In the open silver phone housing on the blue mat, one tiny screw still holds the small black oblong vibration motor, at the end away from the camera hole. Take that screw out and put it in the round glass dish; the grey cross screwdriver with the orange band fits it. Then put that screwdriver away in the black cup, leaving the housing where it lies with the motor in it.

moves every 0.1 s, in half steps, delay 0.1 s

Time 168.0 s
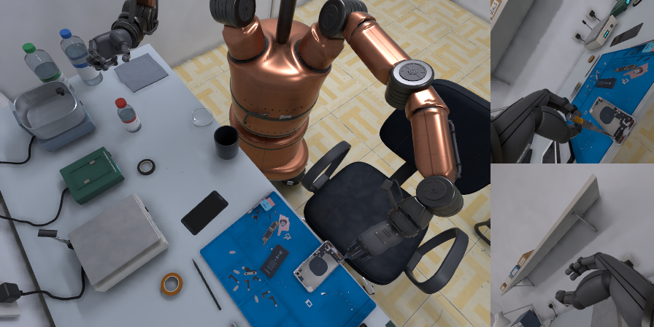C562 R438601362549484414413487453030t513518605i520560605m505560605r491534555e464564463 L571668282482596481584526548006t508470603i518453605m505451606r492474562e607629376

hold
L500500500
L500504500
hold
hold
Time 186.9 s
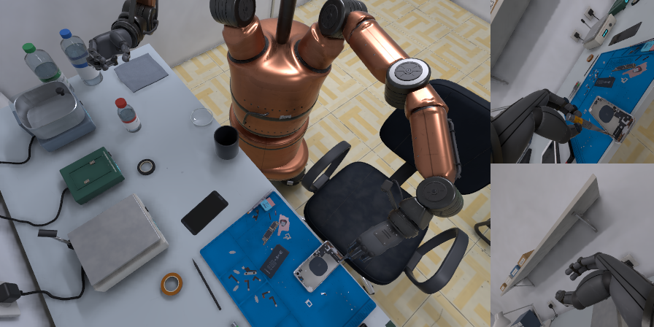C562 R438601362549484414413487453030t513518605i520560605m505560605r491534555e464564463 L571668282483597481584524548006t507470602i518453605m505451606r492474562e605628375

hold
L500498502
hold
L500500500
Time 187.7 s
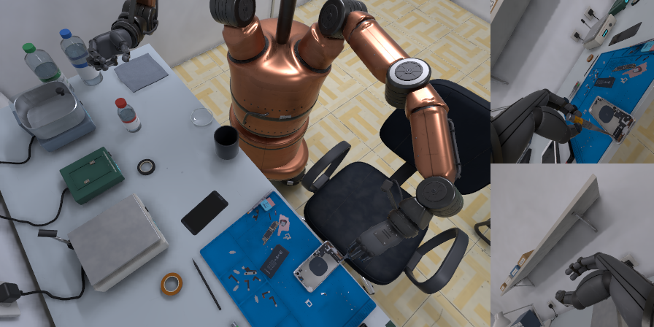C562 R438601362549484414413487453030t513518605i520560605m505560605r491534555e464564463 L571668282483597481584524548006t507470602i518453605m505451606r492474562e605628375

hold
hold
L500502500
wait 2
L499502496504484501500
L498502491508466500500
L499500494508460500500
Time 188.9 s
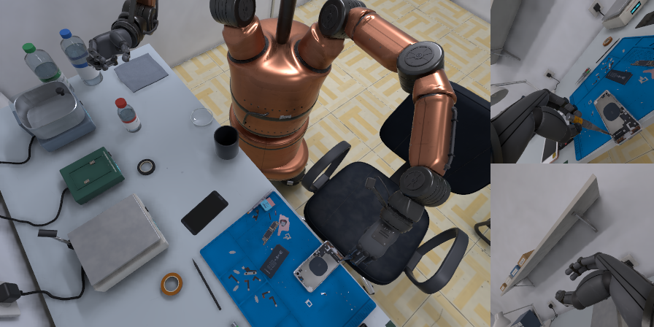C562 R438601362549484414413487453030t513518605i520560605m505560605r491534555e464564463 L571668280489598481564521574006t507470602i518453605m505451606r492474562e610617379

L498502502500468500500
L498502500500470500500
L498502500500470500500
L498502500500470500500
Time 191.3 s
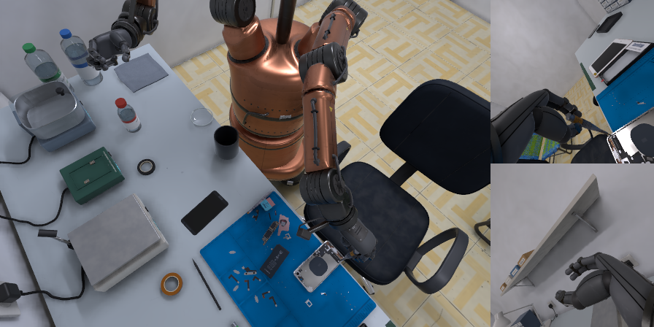C562 R438601362549485414413487453030t513518605i520560605m505560605r491534555e464564463 L571668280518598488425522562005t507470602i518453605m505451606r492474562e551621379

L501502504496490499500
hold
hold
L500496500
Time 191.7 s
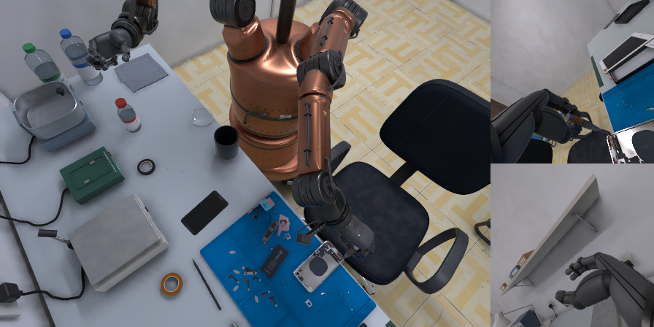C562 R438601362549484414413487453030t513518605i520560605m505560605r491534555e464564463 L571668282521597485415525547005t507470602i518453605m505451606r492474562e551624378

L500492498502504500500
L500492492506528499500
L501494488511554496500
L500494490511572496500
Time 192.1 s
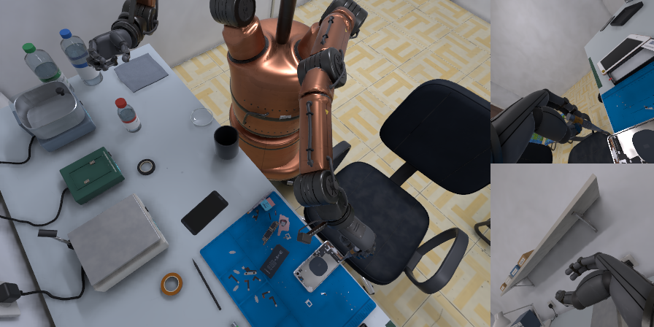C562 R438601362549485414413487453030t513518605i520560605m505560605r491534555e464564463 L571668281519597486419524554006t507470602i518453605m505451606r492474562e551621379

L503498497507582497500
L503500503502586500500
L501502504502584502500
L502500502500578502500
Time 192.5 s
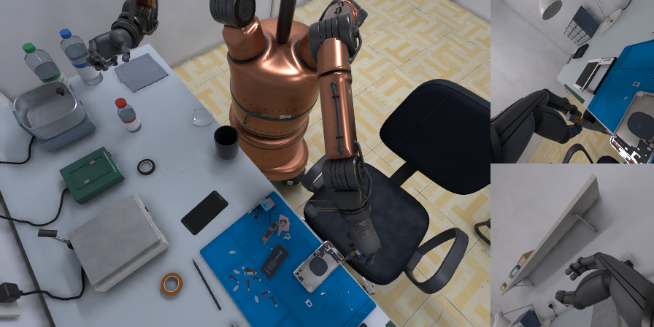C562 R437601362549484414413487453030t513518605i520560605m505560605r491534555e464564463 L571668280512598482463521591006t507470602i518453605m505451606r492474562e556602384

L502498500498568500500
L504496501500562500500e639500492
L504496499500558502500
L506494499500558502500e624548487
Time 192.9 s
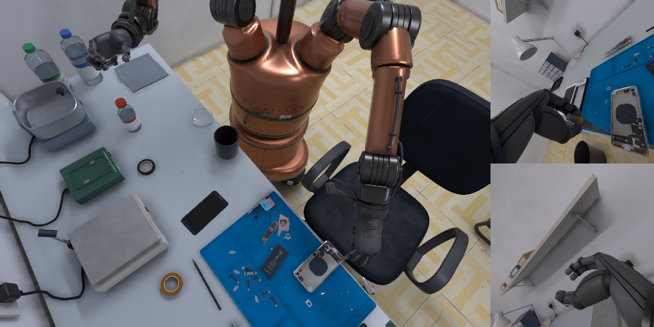C562 R438601362549484414413487453030t513518605i520560605m505560605r491534555e464564463 L570668281502598479514520597006t507470602i518453605m505451606r492474562e583596383

L511494498500562502500e601566488
L508496500502568502500e574584482
L508498502498568502500
L509500506494566501500
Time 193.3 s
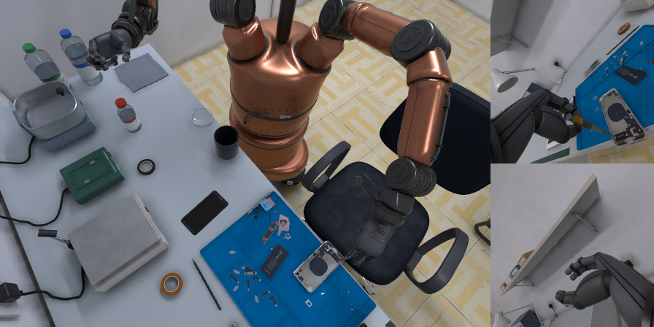C562 R438601362549484414413487453030t513518605i520560605m505560605r491534555e464564463 L570667281492598481557520580006t507470602i518453605m505451606r492474562e604608380

L508502508494562501500
L505504507496540501500
L501506504498516502500
hold
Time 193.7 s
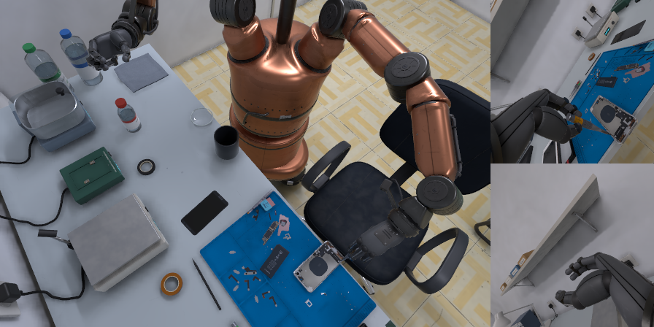C562 R438601362549485414413487453030t513518605i520560605m505560605r491534555e464564463 L571667282484597481584523549006t507470602i518453605m505451606r492474562e604624376

hold
L500502500
L500504500
L500504500
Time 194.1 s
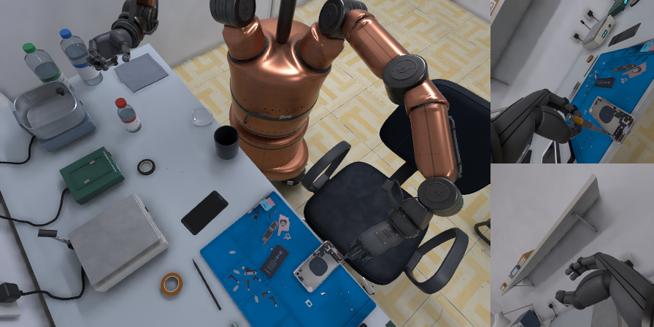C562 R438601362549485414413487453030t513518605i520560605m505560605r491534555e464564463 L571668282483597481585524548006t507470602i518453605m505451606r492474562e604625375

hold
hold
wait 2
L500498500
L502494500
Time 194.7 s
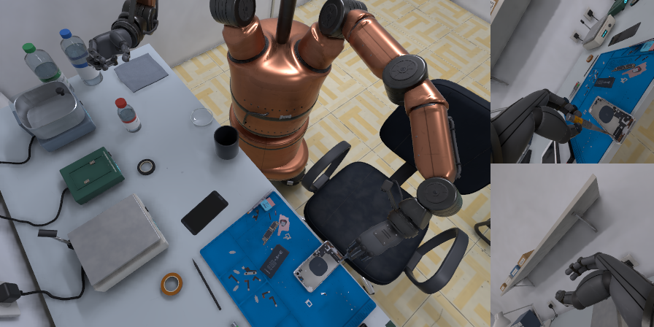C562 R438601362549484414413487453030t513518605i520560605m505560605r491534555e464564463 L571668282483597481585524548006t507470602i518453605m505451606r492474562e604625375

hold
L500498500
hold
hold
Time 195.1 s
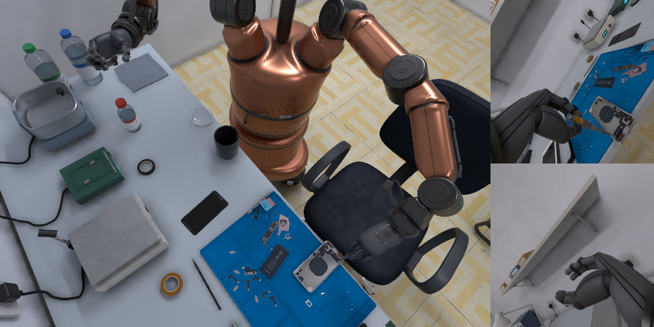C562 R438601362549484414413487453030t513518605i520560605m505560605r491534555e464564463 L571668282483597481585524548006t507470602i518453605m505451606r492474562e603625375

L500502500
L500504500
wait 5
L502498500
L502494500
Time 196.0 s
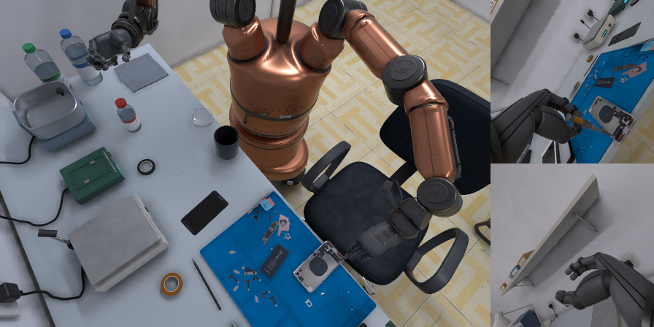C562 R438601362549484414413487453030t513518605i520560605m505560605r491534555e464564463 L571668282483597481585524548006t507470602i518453605m505451606r492474562e603625375

hold
hold
L500500502
hold
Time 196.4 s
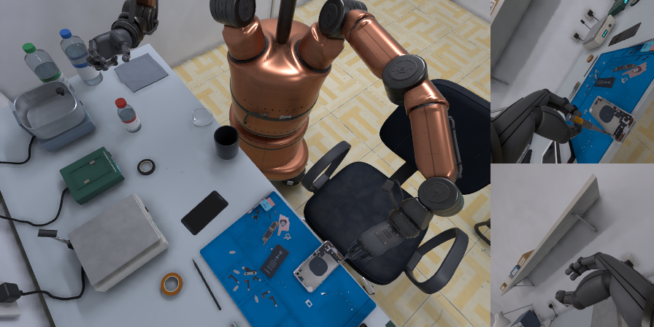C562 R438601362549484414413487453030t513518605i520560605m505560605r491534555e464564463 L572668282483597481585524548006t507470602i518453605m505451606r492474562e603625375

L500502500
L500504500
hold
hold
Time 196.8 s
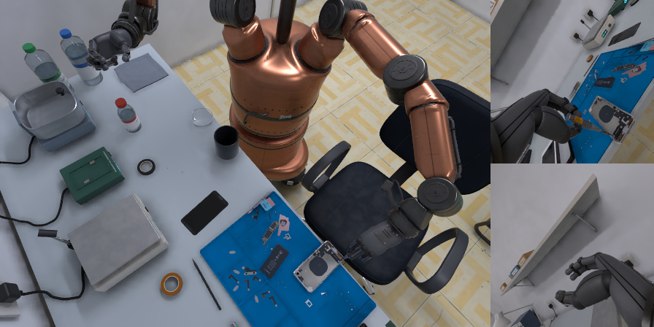C562 R438601362549484414413487453030t513518605i520560605m505560605r491534555e464564463 L571668282483597481585524548006t507470602i518453605m505451606r492474562e604625375

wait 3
L500498500
L498494500
hold
L500498500
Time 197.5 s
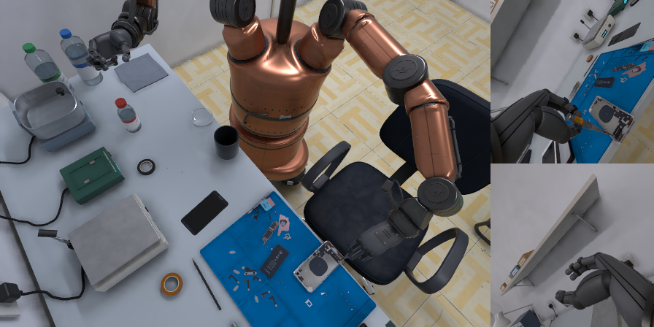C562 R438601362549484414413487453030t513518605i520560605m505560605r491534555e464564463 L571668282483597481585524548006t507470602i518453605m505451606r492474562e604625375

hold
hold
L500502500
L500504500
hold
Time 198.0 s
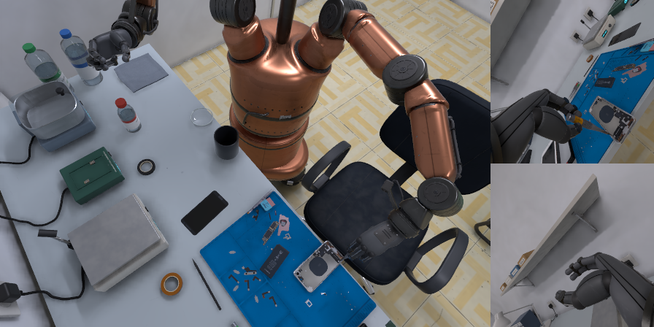C562 R438601362549484414413487453030t513518605i520560605m505560605r491534555e464564463 L571668282483597481585524548006t507470602i518453605m505451606r492474562e603625375

hold
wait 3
L500498502
L500494500
hold
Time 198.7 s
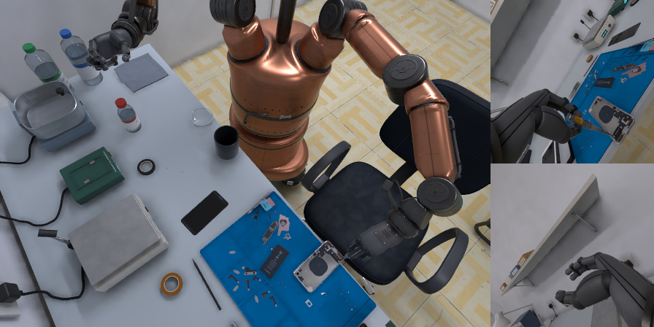C562 R438601362549484414413487453030t513518605i520560605m505560605r491534555e464564463 L571668282483597481585524548006t507470602i518453605m505451606r492474562e604625375

L500498500
L500500502
hold
L500502500
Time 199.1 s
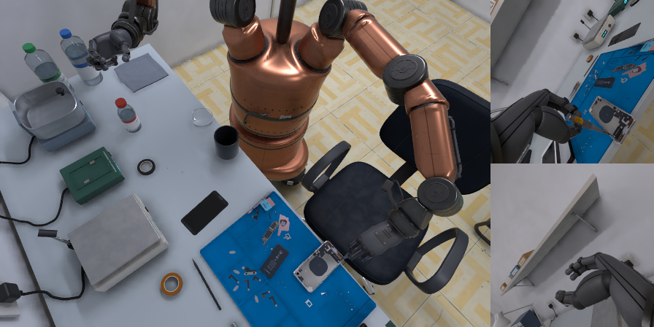C562 R438601362549484414413487453030t513518605i520560605m505560605r491534555e464564463 L571668282483597481585524548006t507470602i518453605m505451606r492474562e604625375

L500504500
hold
hold
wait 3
L499502496506482501500
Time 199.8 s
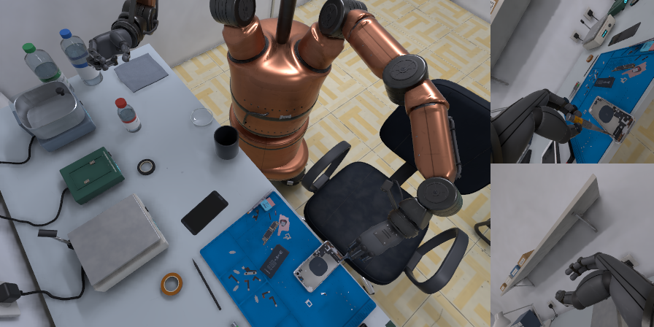C562 R438601362549484414413487453030t513518605i520560605m505560605r491534555e464564463 L571668282483597481585524548006t507470602i518453605m505451606r492474562e604625375

L498500489510464500500
L499500494506460499500
L498502498502462500500
L500502500502464500500
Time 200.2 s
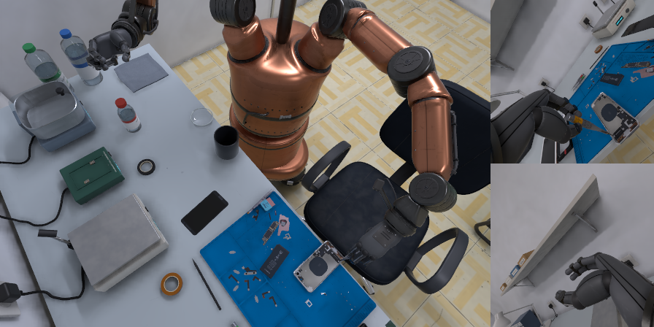C562 R438601362549484414413487453030t513518605i520560605m505560605r491534555e464564463 L571668281487598482573521565006t507470602i518453605m505451606r492474562e606619377

L498500500500466500500
L496502499500468500500
L498502502500468500500
L498502502500470500500
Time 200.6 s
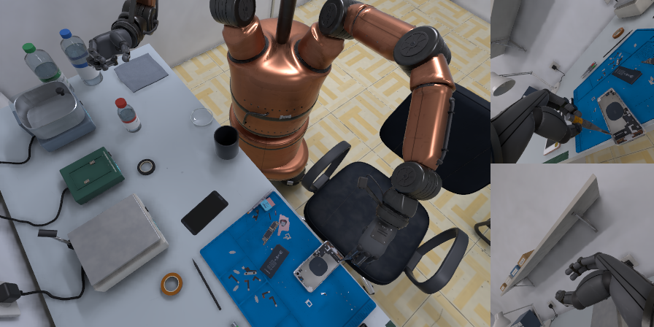C562 R438601362549484414413487453030t513518605i520560605m505560605r491534555e464564463 L571668280491598480554521582005t507470602i518453605m505451606r492474562e605609381

L498502500500470500500
L498502500500470498500
L498502500500470498500
L496502501500472500500
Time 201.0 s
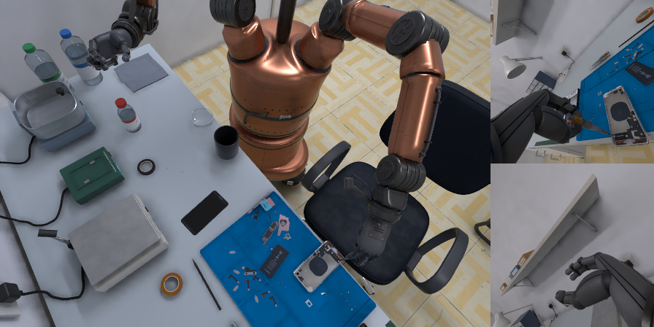C562 R438601362549484414413487453030t513518605i520560605m505560605r491534555e464564463 L571668280496598479534521592005t507470602i518453605m505451606r492474562e596600382

L496502499500472500500
L498502500502470498500
L496502499502468498500
L496502499500468500500
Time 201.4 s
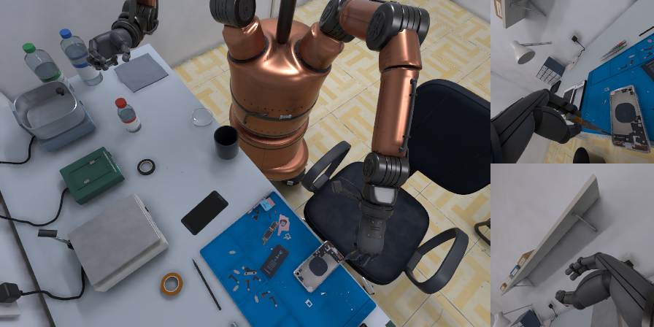C562 R438601362549484414413487453030t513518605i520560605m505560605r491534555e464564463 L571668280500598478516522596005t507470602i518453605m505451606r492474562e582596383

L496502499500468500500
L496502499500468498500
L496502499500466498500
L496502499500464500500
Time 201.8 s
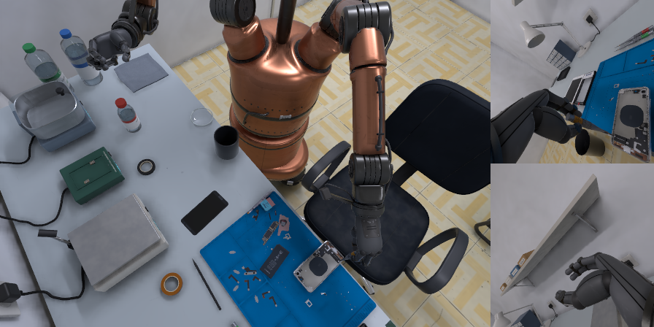C562 R438601362549484414413487453030t513518605i520560605m505560605r491534555e464564463 L572668280506598479489521597005t507470602i518453605m505451606r492474562e565597384

L494502499500462500500
L494502499500460498500
L494502499500458498500
L496502499500456500500
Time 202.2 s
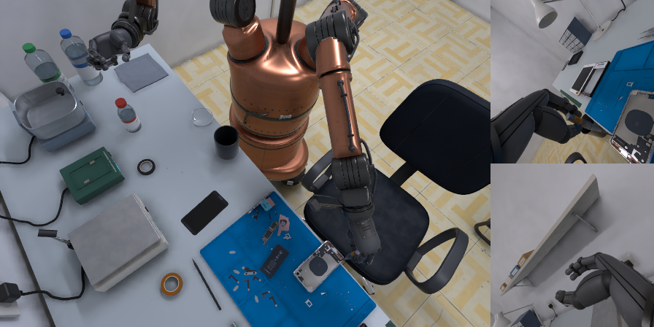C562 R438601362549484414413487453030t513518605i520560605m505560605r491534555e464564463 L572668280512598482462521590006t507470602i518453605m505451606r492474562e550606385

L498502500500454500500
L500502500500452500500
L498502502498452500500
L500502508491452502500
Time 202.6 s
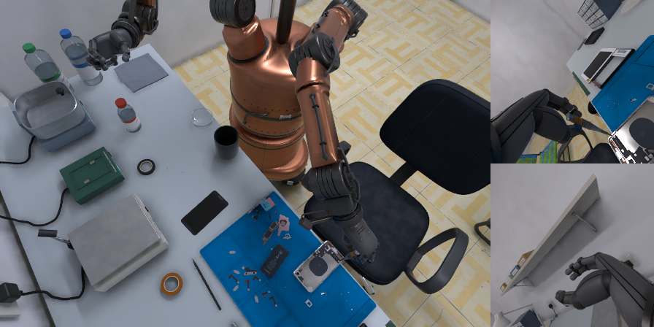C562 R438601362549484414413487453030t513518605i520560605m505560605r491534555e464564463 L571668280517598487434521572006t507470602i518453605m505451606r492474562e546619382

L501502515487456503500
L502502511491472502500
hold
L502502500500498500500
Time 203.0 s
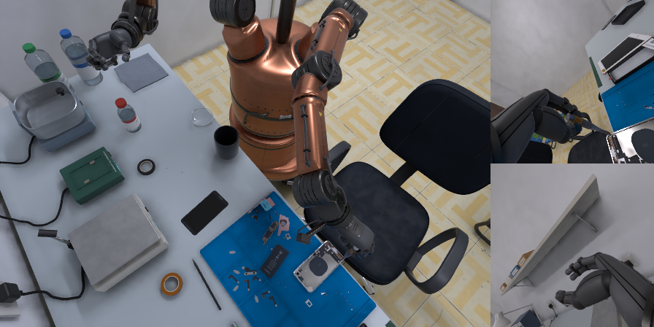C562 R437601362549484414413487453030t513518605i520560605m505560605r491534555e464564463 L571668282520597485416525548006t507470602i518453605m505451606r492474562e549627379

hold
hold
L500496500
L500492498500504500500
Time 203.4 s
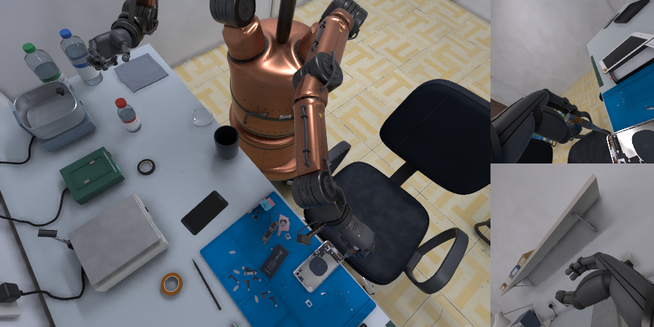C562 R438601362549484414413487453030t513518605i520560605m505560605r491534555e464564463 L571668282520597486415525547006t507470602i518453605m505451606r492474562e550628378

L500492492506528499500
L501494488513556497500
L500494490511572496500
L503498497506582499500
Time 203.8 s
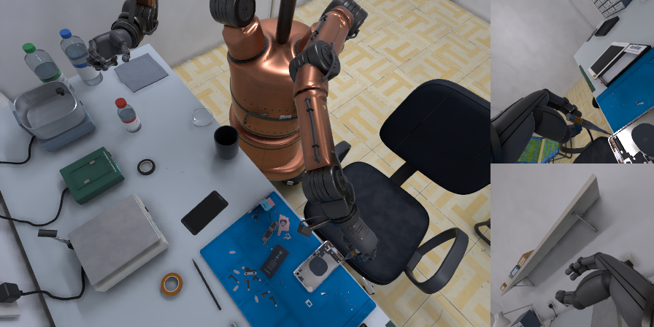C562 R438601362549484414413487453030t513518605i520560605m505560605r491534555e464564463 L571667280518597487427523564006t507470602i518453605m505451606r492474562e546621381

L503500503502586500500
L501500504498580500500
L502500502498572500500
L502498500500568500500e644460489
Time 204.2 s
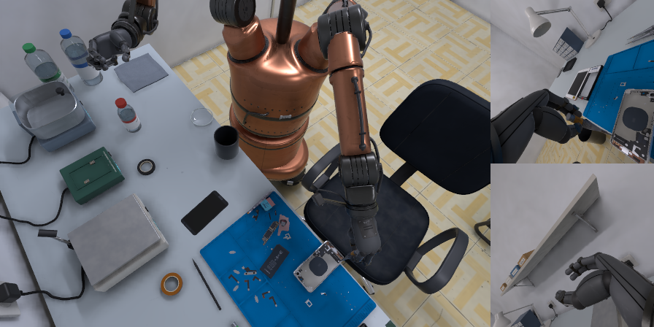C562 R438601362549484414413487453030t513518605i520560605m505560605r491534555e464564463 L571668280508598480483521596006t507470602i518453605m505451606r492474562e557600385

L504496499500564502500
L506494499500562502500e642514489
L508494500500570500500e628540488
L506494499500582502500e607570479
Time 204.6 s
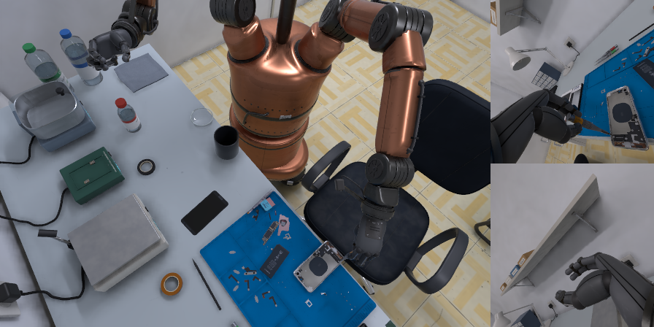C562 R438601362549485414413487453030t513518605i520560605m505560605r491534555e464564463 L570668281498598479530520593006t507470602i518453605m505451606r492474562e586597383

L510496500497582503500
L511498505493576503500
L510500508492568500500
L508502508494546501500
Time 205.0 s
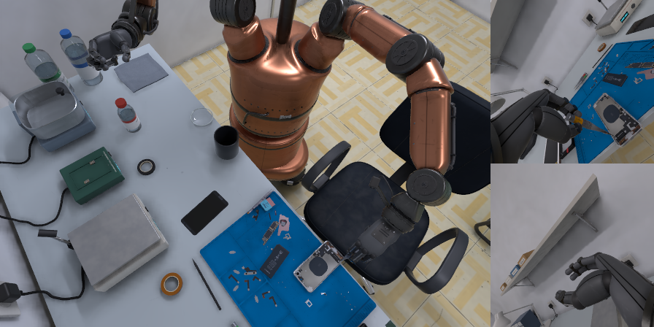C562 R438601362549485414413487453030t513518605i520560605m505560605r491534555e464563463 L571667281486597480576523560006t507470602i518453605m505451606r492474562e602612378

L505506503498520500500
L502504500
L500502502
L500502502
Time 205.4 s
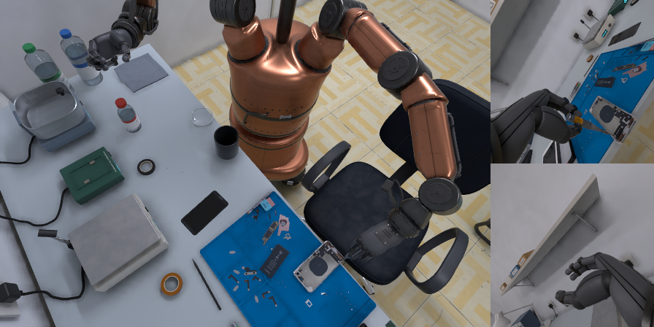C562 R438601362549484414413487453030t513518605i520560605m505560605r491534555e464563462 L572668282484597481585524548006t507470602i518453605m505451606r492474562e601622375

L500504500
L500504500
hold
hold
hold
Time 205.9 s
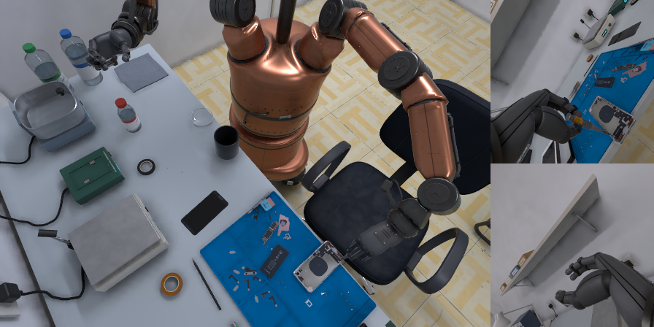C562 R438601362549484414413487453030t513518605i520560605m505560605r491534555e464563463 L571668282484597481584524548006t507470602i518453605m505451606r492474562e601622375

hold
L501502496506482501500
L500500492510466500500
L497500493508462500500
L497500495502462500500
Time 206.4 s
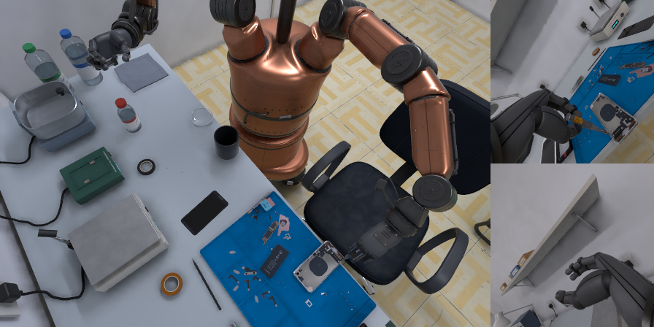C562 R438601362549484414413487453030t513518605i520560605m505560605r491534555e464563462 L571668281486598483576521562006t507470602i518453605m505451606r492474562e602618376

L500500498500462500500
L500502500500464500500
L498502500500468500500
L498500500500468500500
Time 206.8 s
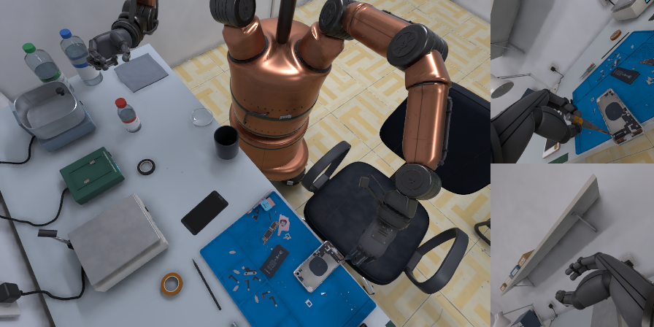C562 R438601362549484414413487453030t513518605i520560605m505560605r491534555e464563462 L571668280491598480556521580005t507470602i518453605m505451606r492474562e601607380

L498500500500470500500
L498502502500470500500
L498502500500470498500
L498502500500470498500
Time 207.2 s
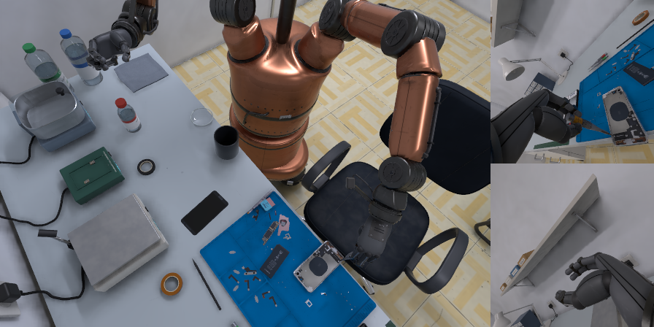C562 R438601362549484414413487453030t513518605i520560605m505560605r491534555e464563462 L571668281495598479536522591005t507470602i518453605m505451606r492474562e595600382

L498502500500472500500
L498502500500472500500
L498502500500470500500
L496502501500470498500
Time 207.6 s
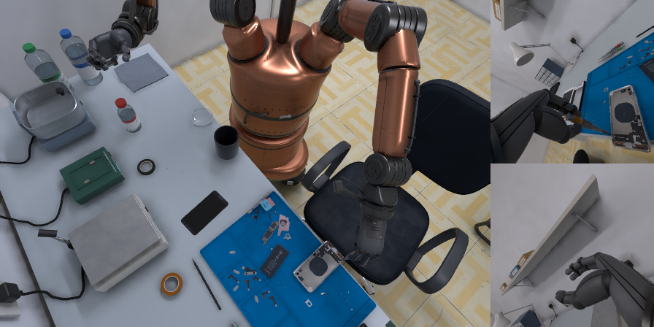C562 R438601362549484414413487453030t513518605i520560605m505560605r491534555e464563463 L571668280500598478515521596005t507470602i518453605m505451606r492474562e583596383

L498502500500470498500
L498502500500468500500
L498502500500466500500
L496502499502464498500
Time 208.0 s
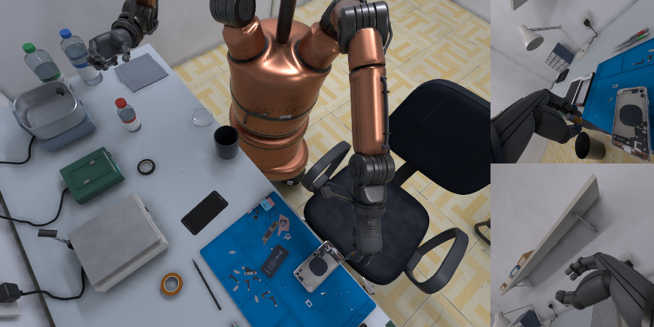C562 R438601362549484414413487453030t513518605i520560605m505560605r491534555e464563463 L572668280505598479492522597005t507470602i518453605m505451606r492474562e566597384

L496502499502464498500
L494502499500462500500
L496500499500460500500
L496500499500458500500
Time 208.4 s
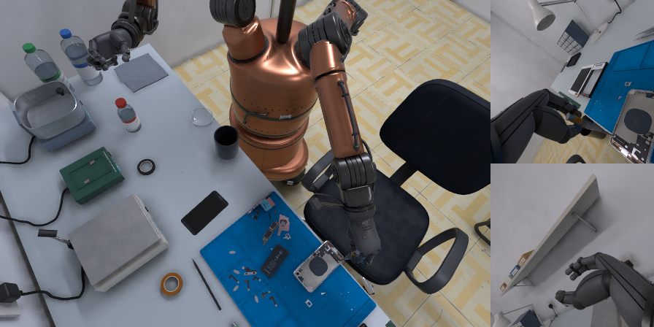C562 R438601362549484414413487453030t513518605i520560605m505560605r491534555e464563463 L571668280511598482465521591006t507470602i518453605m505451606r492474562e549606385

L497502497500456498500
L498500498500454498500
L500500500498454500500
L500502502496452501500
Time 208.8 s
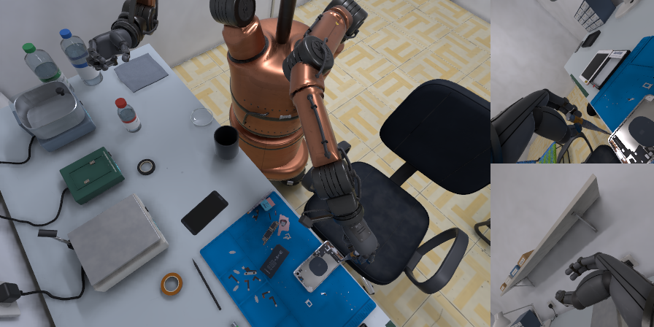C562 R438601362549485414413487453030t513518605i520560605m505560605r491534555e464563463 L571668280517598486437521575006t507470602i518453605m505451606r492474562e542620383

L500502508491452502500
L503502515487454503500
L501500513489470502500
hold
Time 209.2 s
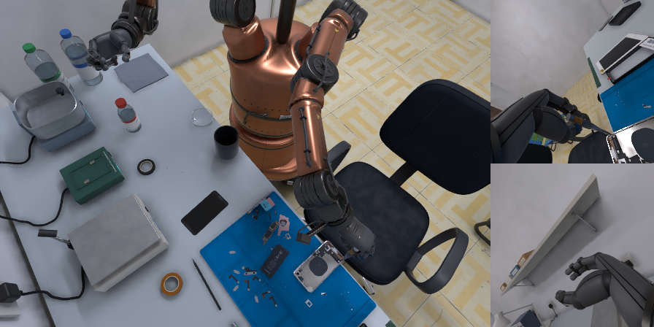C562 R438601362549485414413487453030t513518605i520560605m505560605r491534555e464563463 L571668282520597486416525548006t507470602i518453605m505451606r492474562e548630379

hold
hold
hold
L500494500
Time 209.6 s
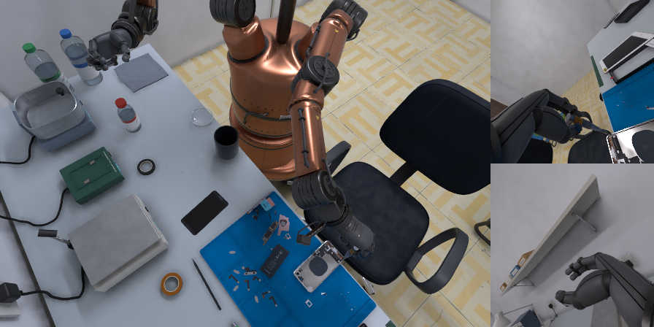C562 R438601362549484414413487453030t513518605i520560605m505560605r491534555e464563463 L571668282521597485415525547006t507470602i518453605m505451606r492474562e548630379

L500490498502506500500
L499490494506528499500
L498494489511552498500
L498496489511566496500
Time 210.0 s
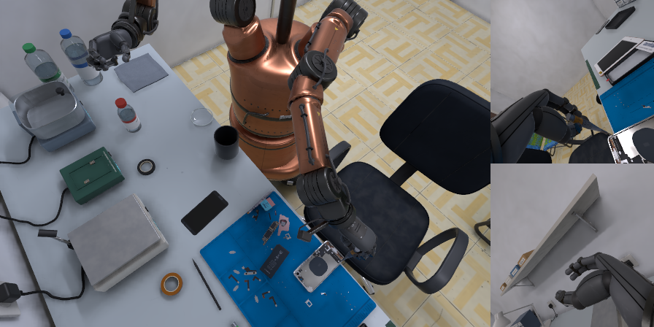C562 R438601362549485414413487453030t513518605i520560605m505560605r491534555e464563462 L571667281519597486423523559006t507470602i518453605m505451606r492474562e546628380

L503498495507576497500
L506500501502582498500
L503502505500578500500
L501500504500572500500e618410496
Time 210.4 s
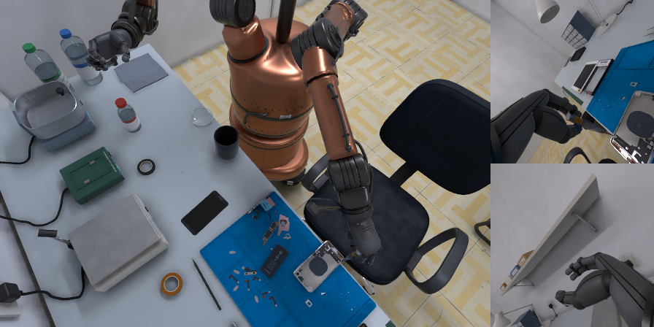C562 R438601362549484414413487453030t513518605i520560605m505560605r491534555e464563462 L571668280511598482467520592006t507470602i518453605m505451606r492474562e546610385

L502498500500570500500
L504496501500566500500e651466487
L506494499498566502500e638496486
L504494499500574502500
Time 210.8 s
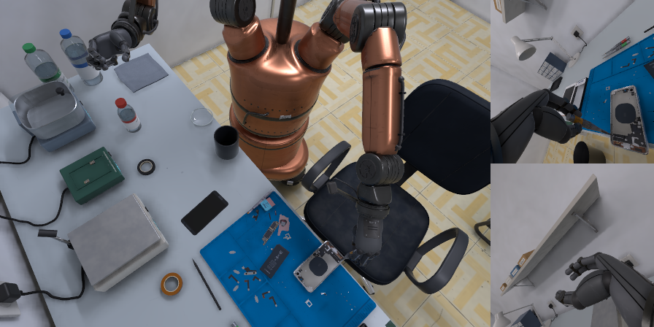C562 R438600362549484414413487453030t513518605i520560605m505560605r491534555e464564463 L571668281501598479516520597006t507470602i518453605m505451606r492474562e574596384

L507496497500584502500
L512496501498586502500
L513500505494578501500
L508500508492570500500
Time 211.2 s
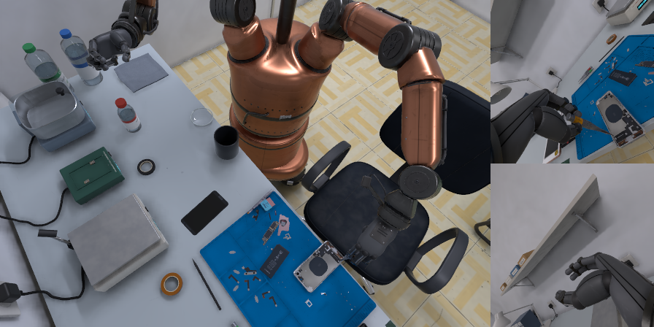C562 R438601362549485414413487453030t513518605i520560605m505560605r491534555e464564463 L571667281489597481568522570006t507470602i518453605m505451606r492474562e595606379

L506502510494548501500
hold
hold
hold
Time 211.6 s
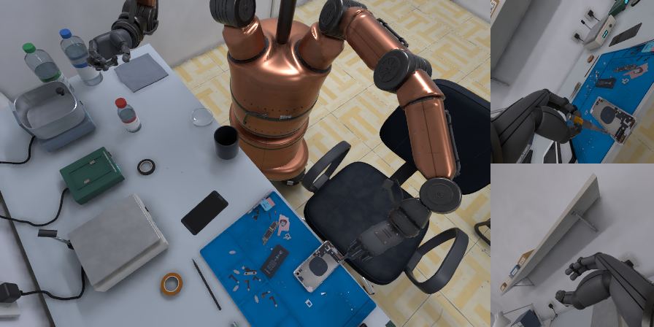C562 R438601362549485414413487453030t513518605i520560605m505560605r491534555e464564463 L571667282483597481584524548006t507470602i518453605m505451606r492474562e598619375

hold
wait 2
L502502500500500498500
L502504500500502498500
hold
